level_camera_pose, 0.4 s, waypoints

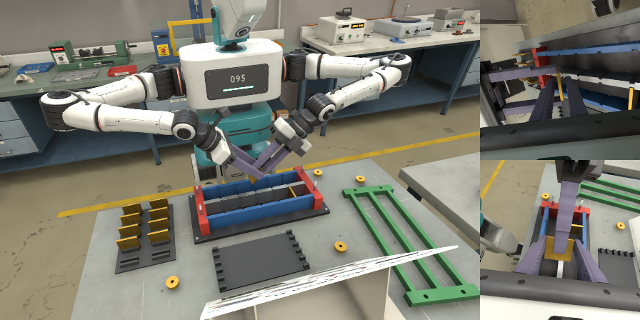R 26 498 637, 69 71 16, 24 -1 -97, 55. L 33 507 638, -69 71 -17, 69 71 16, 23. Base. Camera 1464, -3 59 81, 100 4 0
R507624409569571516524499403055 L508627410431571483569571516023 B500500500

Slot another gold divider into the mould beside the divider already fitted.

R507625409569571516524499403045 L508627410431570483568571517023
